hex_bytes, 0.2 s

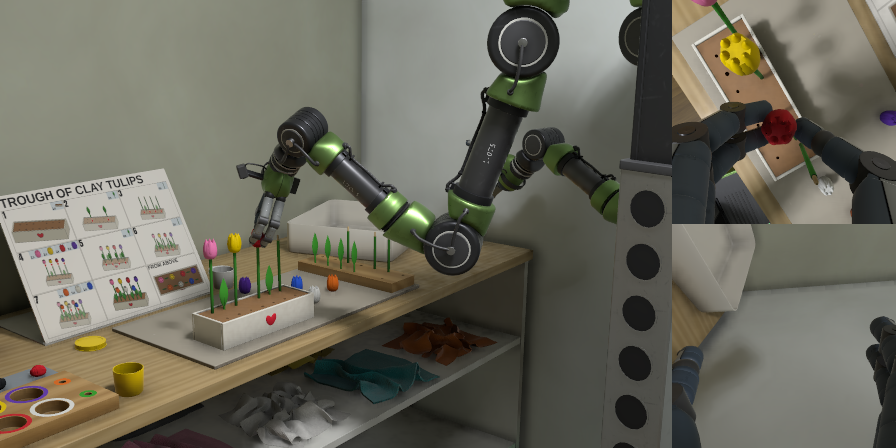R 355 398 2221, -60 12 79, -7 -99 9, 126, tips 0 -75 146, 12 74 147, -12 74 147. L -153 427 1674, -33 94 -10, -23 2 97, 15, tips 0 15 143, 12 -17 145, -12 -17 145. Base. Camera 611, 0 23 97, 100 0 0

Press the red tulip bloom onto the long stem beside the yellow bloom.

8018037FA8008008000008008008008008008008008008008018057FC88C80B834FEE800800800800800800800800800800800800
